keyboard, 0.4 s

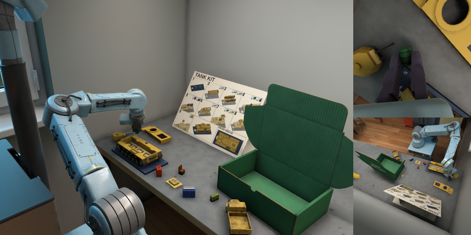R -166 609 1216, -2 90 43, 100 0 5, 15. Camera 663, 1 41 91, 100 -1 0

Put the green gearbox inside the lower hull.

> a7 r36 s34 q13 x4
